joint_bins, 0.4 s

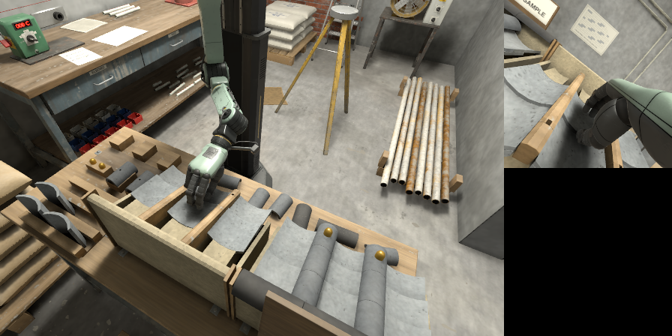R joints -49 6 92 -52 -52 58, 577 365 146, 50 5 -87, 86 9 50, 38, tips 20 28 149, 30 85 150, 8 85 150, -13 48 80. Torso joints 715. Base. Camera 905 739 788, -59 -37 -72, -56 83 3

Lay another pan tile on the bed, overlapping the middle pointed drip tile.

127 125 142 136 120 117 59 128 135 126 128 125 128 128 124 128 128 128 126 128 128 128 128
